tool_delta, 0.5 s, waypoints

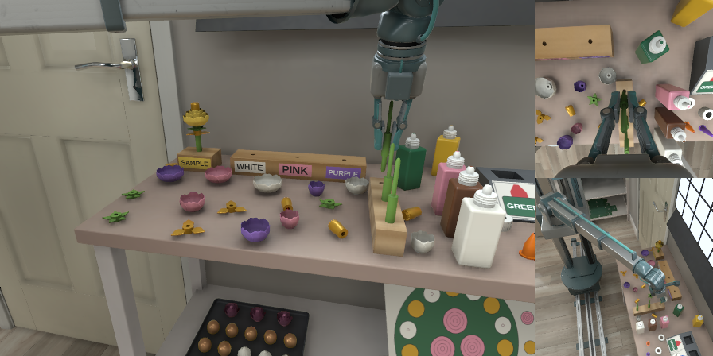R 197 160 552, 6 97 25, 97 0 -23, 12. Base. Camera 1077, -1 38 92, 100 1 0

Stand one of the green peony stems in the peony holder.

R584445527500500500496 B500500500
